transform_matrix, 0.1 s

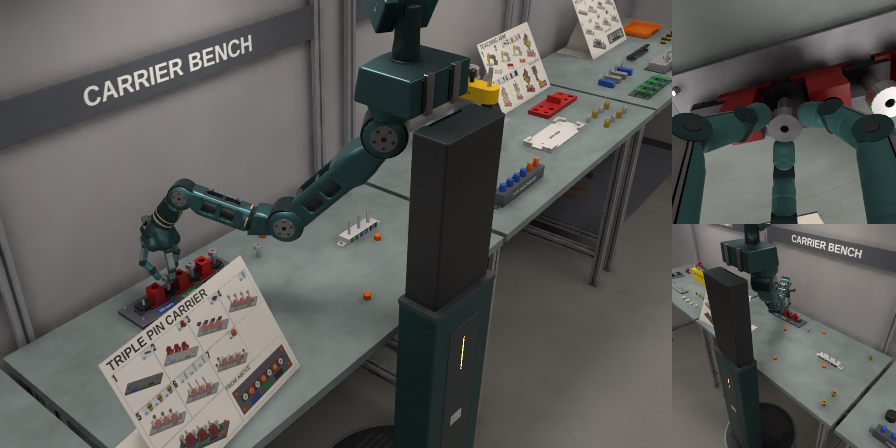R 521 347 79, -2 2 -100, -66 -75 0, 25, tips 0 -20 152, 18 11 153, -18 11 153. Base. Camera -882 1165 1174, 59 -62 -52, -73 -69 -1
matrix: 0.747 -0.665 -0.021 0.521 -0.664 -0.747 0.019 0.347 -0.028 0.000 -1.000 0.079; gripper: 0.025; thumb: 0.000 -0.020 0.152; index: 0.018 0.011 0.153; middle: -0.018 0.011 0.153
base: 0.000 0.000 0.000

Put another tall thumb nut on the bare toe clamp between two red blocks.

matrix: 0.924 -0.382 -0.016 0.521 -0.382 -0.924 0.009 0.347 -0.018 -0.002 -1.000 0.090; gripper: 0.024; thumb: 0.000 -0.018 0.152; index: 0.018 0.010 0.152; middle: -0.018 0.010 0.152
